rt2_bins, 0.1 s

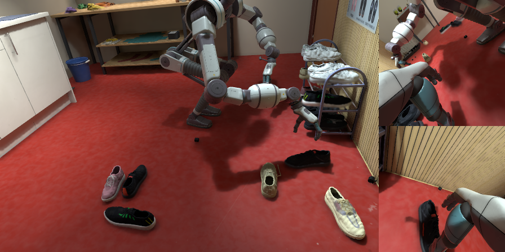R 820 -302 195, -3 -9 -100, 96 -28 0, 108, tips 21 -6 153, 30 122 155, 5 122 154. L 473 245 248, 11 0 -99, 0 100 0, 108, tips 21 7 153, 30 -123 154, 6 -122 155. Base. Camera 884 -1747 1109, -44 74 -51, 89 45 -11

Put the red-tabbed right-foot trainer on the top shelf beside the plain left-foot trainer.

0 133 125 126 128 128 113 25 128 128 128 128 128 128 128 128 128 128 128 128 128 128 128 24 128 128 128 128 128 128 128 128 128 128 128 128
